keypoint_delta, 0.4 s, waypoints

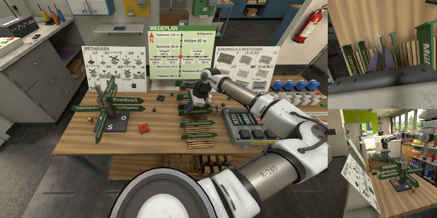R 128 535 448, -29 96 -2, -6 0 100, 15. Base. Camera 1462, 0 76 65, 100 0 0

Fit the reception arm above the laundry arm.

R500522500499500516501500486 B500500500
